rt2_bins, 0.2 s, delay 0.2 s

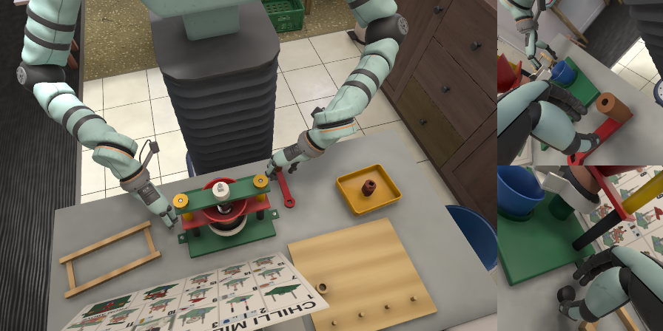R 407 -220 26, 0 0 -100, 91 43 0, 33, tips 13 17 104, 18 62 105, 4 63 105. L 383 84 51, 0 0 -100, 0 100 0, 29, tips 13 -19 104, 18 -61 105, 3 -61 105. Base. Camera 754 -83 734, -51 11 -85, 25 97 -3

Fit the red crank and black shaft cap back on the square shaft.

0 128 128 127 128 128 128 173 128 127 129 128 129 128 128 129 129 128 128 117 128 128 128 169 127 134 129 128 125 129 128 127 129 128 128 128
